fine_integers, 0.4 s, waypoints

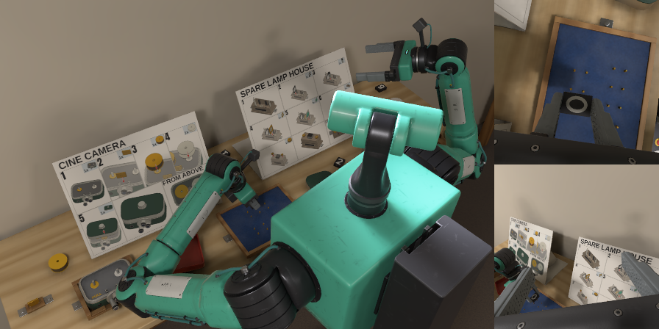R 383 -393 458, 84 47 -29, 50 -87 4, 110. L 472 -71 73, -6 -41 -91, -99 13 0, 36. Base. Camera -304 579 1298, 53 -44 -73, -65 -76 -2
38318,-39269,45782,-22373,-6285,-16740,11000,47191,-7135,7349,18344,-20994,3974,3567,0,0,0

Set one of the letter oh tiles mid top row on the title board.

38324,-39259,45776,-22371,-6294,-16752,11000,47150,-7133,5994,18214,-21111,3933,2964,8,-21,-3
